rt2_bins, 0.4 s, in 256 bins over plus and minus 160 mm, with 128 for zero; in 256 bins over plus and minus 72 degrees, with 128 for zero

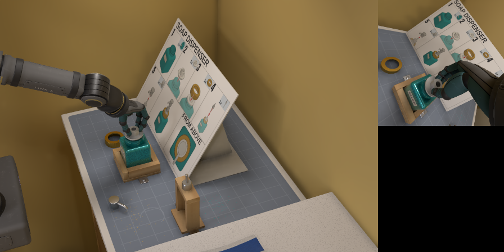R 490 -8 131, 1 1 -100, 92 39 1, 19, tips 12 24 104, 20 56 105, 5 55 105. Base. Camera 230 -1149 1069, 27 73 -63, 94 -35 -1

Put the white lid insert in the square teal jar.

0 128 128 125 128 128 128 244 129 128 128 128 128 128 128 128 128 128 128 128
